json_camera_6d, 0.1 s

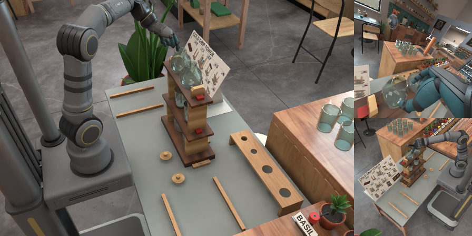R -23 -267 1121, 24 53 81, 77 40 -49, 30, tips 13 11 105, 13 70 105, 5 37 63. Base. Camera 1011, -3 -74 -67
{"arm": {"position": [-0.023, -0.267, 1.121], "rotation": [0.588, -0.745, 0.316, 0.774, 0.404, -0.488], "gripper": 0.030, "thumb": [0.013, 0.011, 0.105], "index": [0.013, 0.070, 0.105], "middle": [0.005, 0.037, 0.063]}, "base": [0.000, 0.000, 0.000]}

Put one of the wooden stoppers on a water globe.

{"arm": {"position": [-0.055, -0.217, 1.128], "rotation": [0.578, -0.700, 0.418, 0.780, 0.324, -0.536], "gripper": 0.026, "thumb": [0.013, 0.013, 0.105], "index": [0.013, 0.065, 0.105], "middle": [0.005, 0.036, 0.063]}, "base": [0.000, 0.000, 0.000]}
